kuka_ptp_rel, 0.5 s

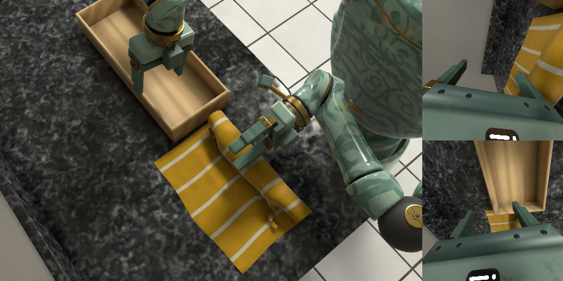R joints 131 40 -97 86 -117 114 -82, 593 -231 158, 21 0 -98, -98 -1 -21, 84. L joints 104 9 -95 119 62 -140 62, 555 -16 119, 99 1 -15, -15 0 -99, 108. Torso joints 214. Base. Camera 768 187 873, -23 -32 -92, -81 59 0

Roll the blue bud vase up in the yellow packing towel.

R: PTP_REL {A1 -0.09, A2 0.01, A3 -0.01, A4 -0.03, A5 0.00, A6 -0.07, A7 -0.01}
L: PTP_REL {A1 4.73, A2 0.52, A3 -5.22, A4 -10.86, A5 -10.12, A6 21.30, A7 -9.73}
L: GRIP(110.0)
